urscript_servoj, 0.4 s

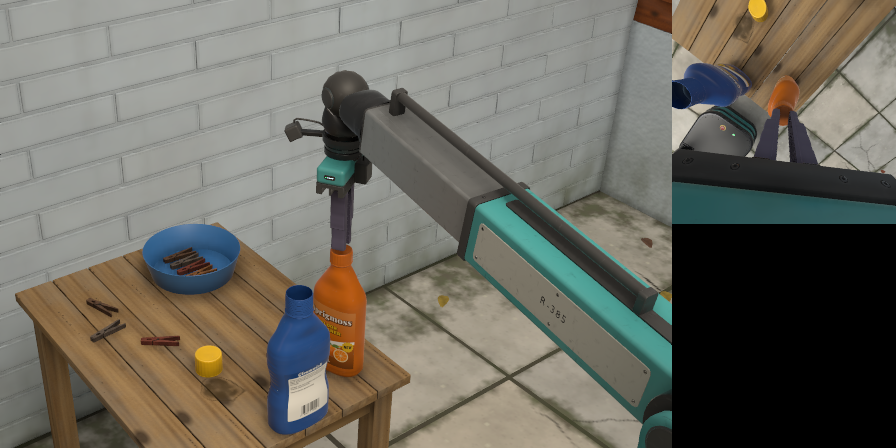R joints 5 97 233 0 -97 143, 795 -67 991, 0 0 -100, 53 -85 0, 14. Torso joints 645. Camera -307 836 1887, 66 -54 -52, -62 -79 3
servoj([0.0885, 1.6979, 0.233, -0.0040, -1.6985, 2.4949])
rq_move(227)
set_torso([0.645])

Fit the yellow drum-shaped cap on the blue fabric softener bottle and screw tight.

servoj([0.0167, 1.7312, 0.268, -0.0037, -1.7294, 2.1487])
rq_move(147)
set_torso([0.646])
